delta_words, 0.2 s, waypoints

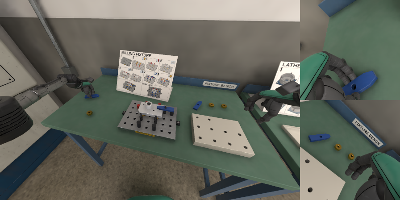R 412 298 261, 0 100 0, 15 0 99, 48, tips 15 15 124, 24 78 126, 6 78 125, -10 40 66, -21 39 60. L -427 454 573, 1 100 0, 13 0 -99, 20, tips 15 -30 124, 23 -65 125, 6 -65 125, -10 -40 63, -21 -39 57. Base. Head -2 35. Camera 472, 0 66 75, 100 0 0

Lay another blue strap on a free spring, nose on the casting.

R near 1 ccw 1 close 1t500500500i500501499m500500500r500500500l500500500 L right 41 up 38 near 25 ccw 7 close 15t503474490i498513496m499513495r500500495l501500497 B500500500
